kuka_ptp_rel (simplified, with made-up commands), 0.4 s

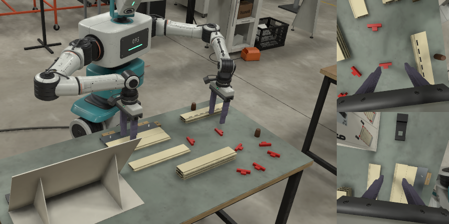R joints 88 71 -92 133 -94 87 -7, 331 -273 92, 1 0 -100, -93 37 -1, 65. L joints 91 28 -99 80 93 -83 -67, 527 146 76, -2 0 -100, -87 49 1, 82. Torso joints 396. Base. Camera 1138 -1344 1006, -44 74 -50, 84 54 8

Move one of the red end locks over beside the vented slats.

R: PTP_REL {A1 1.71, A2 0.08, A3 -1.31, A4 0.12, A5 0.61, A6 -0.16, A7 0.03}
L: PTP_REL {A1 -1.90, A2 -5.03, A3 -0.22, A4 -7.51, A5 -0.37, A6 1.01, A7 -3.48}
